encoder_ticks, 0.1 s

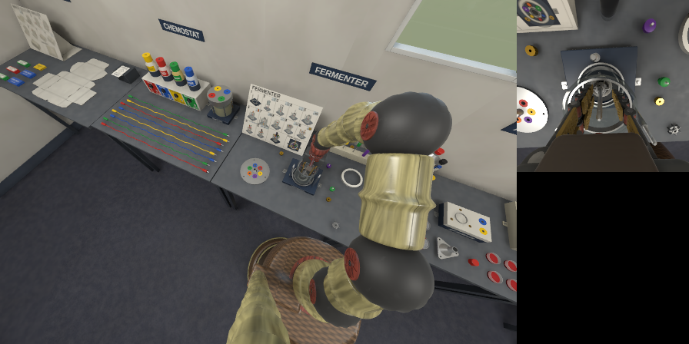R joints -17 18 34 99 0 29 19, 517 147 874, -1 0 -100, -5 -100 0, 40. Torso joints 251. Base. Camera 36 219 1721, 40 17 -90, 40 -92 0
1859,2253,2440,3174,2051,2379,2266,40,251,0,0,2048

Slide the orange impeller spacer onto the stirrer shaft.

1860,2201,2413,3192,2052,2438,2265,40,251,0,0,2048
